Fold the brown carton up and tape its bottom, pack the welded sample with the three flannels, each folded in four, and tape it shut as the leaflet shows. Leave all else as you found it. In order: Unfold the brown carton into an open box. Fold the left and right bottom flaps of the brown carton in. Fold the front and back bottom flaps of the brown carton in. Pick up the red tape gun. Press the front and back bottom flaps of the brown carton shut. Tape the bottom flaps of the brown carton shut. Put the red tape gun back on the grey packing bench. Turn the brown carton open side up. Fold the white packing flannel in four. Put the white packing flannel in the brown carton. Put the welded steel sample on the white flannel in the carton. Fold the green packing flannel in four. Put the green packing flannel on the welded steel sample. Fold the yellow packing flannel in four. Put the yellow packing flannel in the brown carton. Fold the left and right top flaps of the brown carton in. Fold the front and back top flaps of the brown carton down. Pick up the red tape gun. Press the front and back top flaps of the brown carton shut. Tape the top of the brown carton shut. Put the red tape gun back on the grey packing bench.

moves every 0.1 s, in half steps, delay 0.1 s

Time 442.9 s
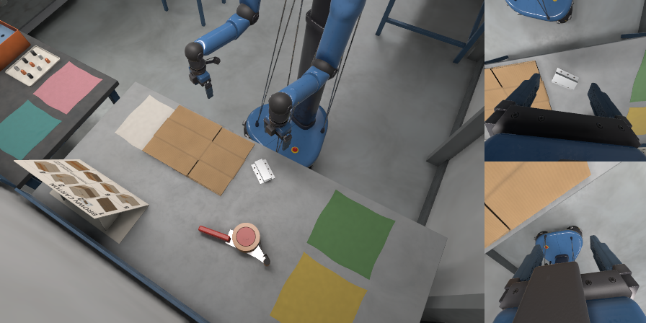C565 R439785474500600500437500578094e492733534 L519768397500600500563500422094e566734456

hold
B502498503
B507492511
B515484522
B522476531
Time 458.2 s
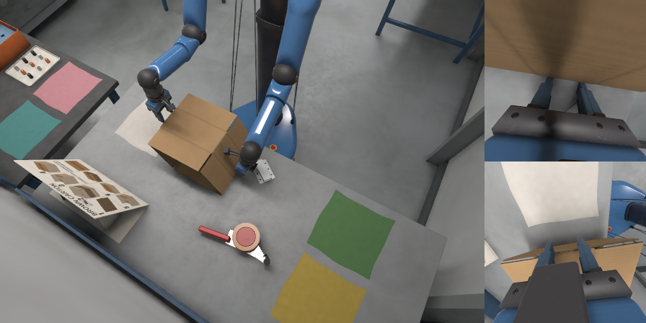C565 R403772430499600500551500586047e436728501 L482812383480597512551500586046e527728445

R522504488 L487498506512500519500
R522504488 L488498504512502519500
R523506486 L490498505511502516500
R523506486 L491498504511500516500
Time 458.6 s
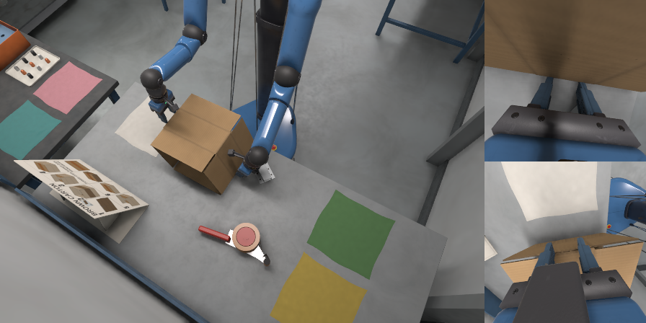C565 R408769428500600500551500586047e437728500 L482811384468593519551500586046e528728442

R522506488 L491498504510500518500
R522506488 L492498505511502516500
R522506488 L493498503511502516500
R519506488 L493498503511500516500
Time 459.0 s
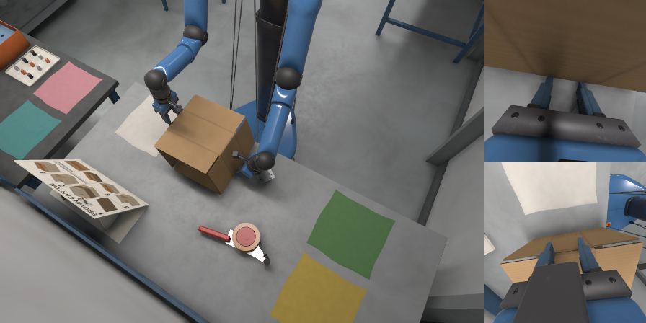C565 R412768425500600500551500586047e438728498 L481811384457587525551500586047e529726438

R519506488 L494498501511500516500
R522506488 L494498501510500518500
R522506488 L497498501509500515500
R520506487 L500496500507500511500
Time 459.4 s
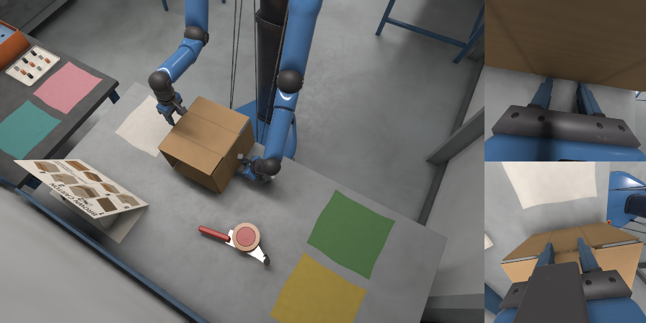C565 R416767423500600500551500586047e439727497 L481811384448580531551500586046e530723432

R519506488 L501496498504500509500
R518508490
R516508489 L501500498502500501500
R512508491
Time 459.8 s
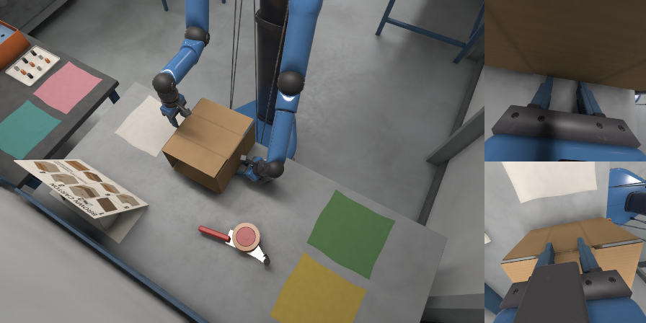C565 R421767420500600500551500586047e440727495 L481810384443575534551500586047e531721429

R508508495 L499500497
R504508498
hold
hold
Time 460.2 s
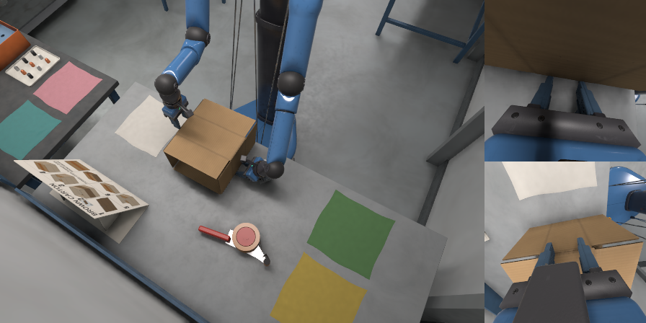C565 R422767419500600500551500586047e441726495 L481810384443575534551500586046e531721428

R501508498 L503486495498500503500
R504508498 L510472492494500506500
R507508497 L515456488490500505500
R507508497 L517444487486500508503
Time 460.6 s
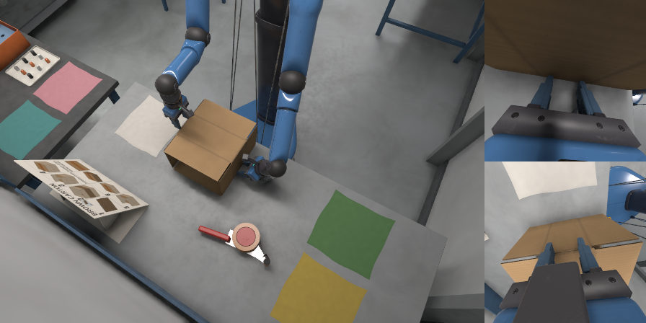C565 R423767419500600500551500586047e441726494 L482807383441574532551503586046e532723431

R508508495 L518444486480502513500
R509508494 L517456484475502517505
R509508494 L513472487472500518500
R509508494 L508488491472500518503
